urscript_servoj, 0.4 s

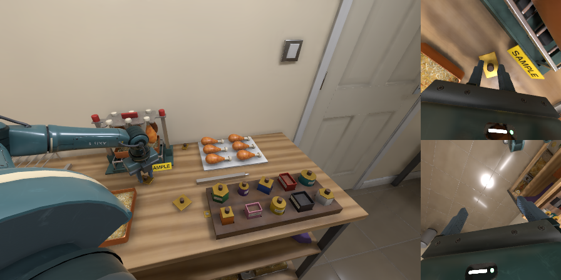R joints 143 81 -111 112 -70 115 -146, 330 -399 330, 0 0 -100, 0 100 0, 110. L joints 57 91 -80 104 -106 68 95, 340 528 25, 3 16 -99, 98 -21 0, 31. Torso joints 339. Base. Head 34 34. Camera 102 50 525, 68 46 -57, 56 -83 0
servoj([2.4926, 1.4123, -1.9429, 1.9478, -1.2245, 2.0155, -2.5534]) # right
rq_move(0) # right
servoj([0.9876, 1.5951, -1.4011, 1.8132, -1.8425, 1.1816, 1.6647]) # left
rq_move(182) # left
set_torso([0.339])
set_base([0.000, 0.000, 0.0000])
set_head([0.5993, 0.6018])

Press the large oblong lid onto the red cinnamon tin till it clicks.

rq_move(254) # left
